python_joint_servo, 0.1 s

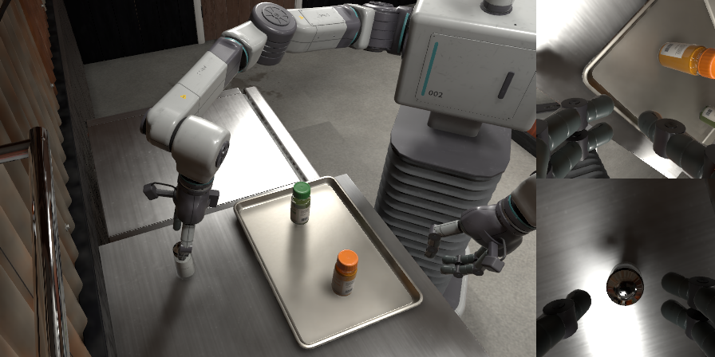R joints 116 37 -118 42 -81 82 -27, 746 -451 1017, 13 -23 -97, -87 -50 0, 52, tips 0 -35 146, 12 35 147, -12 35 147. L joints 104 27 -89 69 -67 77 -50, 635 7 1058, 0 -45 -89, 0 -89 45, 18, tips 0 18 145, 12 -17 146, -12 -17 146. Torso joints 226. Camera 1189 -88 1700, -67 -28 -69, -39 92 0
right.servo_j([2.024, 0.646, -2.068, 0.735, -1.416, 1.425, -0.474])
right.gripper.move(0.052)
right.move_thumb(0.000, -0.035, 0.146)
right.move_index(0.012, 0.035, 0.147)
right.move_middle(-0.012, 0.035, 0.147)
left.servo_j([1.811, 0.469, -1.555, 1.201, -1.167, 1.337, -0.865])
left.gripper.move(0.018)
left.move_thumb(0.000, 0.018, 0.145)
left.move_index(0.012, -0.017, 0.146)
left.move_middle(-0.012, -0.017, 0.146)
torso.move(0.226)

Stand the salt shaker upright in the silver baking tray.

right.servo_j([1.973, 0.649, -2.065, 0.730, -1.420, 1.377, -0.469])
right.gripper.move(0.053)
right.move_thumb(0.000, -0.036, 0.146)
right.move_index(0.012, 0.034, 0.147)
right.move_middle(-0.012, 0.034, 0.147)
left.gripper.move(0.017)
left.move_thumb(0.000, 0.018, 0.146)
left.move_index(0.012, -0.017, 0.147)
left.move_middle(-0.012, -0.017, 0.147)
